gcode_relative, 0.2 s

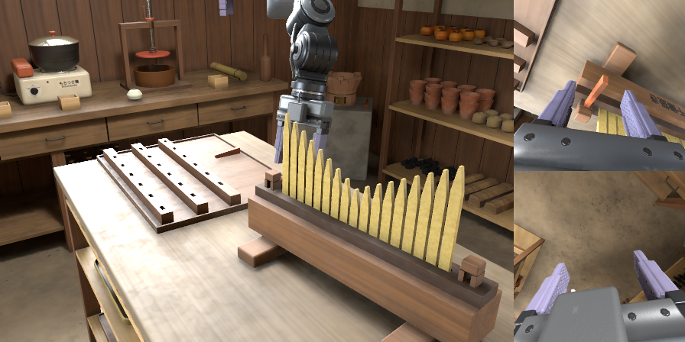R 397 -431 1193, 0 0 -100, 0 -100 0, 94. L -144 875 1027, 10 23 -97, -94 33 -2, 65. Base. Camera -280 1746 1376, 22 -89 -39, -97 -24 -1

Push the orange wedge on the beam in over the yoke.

T2 G91 G1 X2.6 Y2.3 Z5.7 A-0.3 B-0.5 C8.1 S90.6
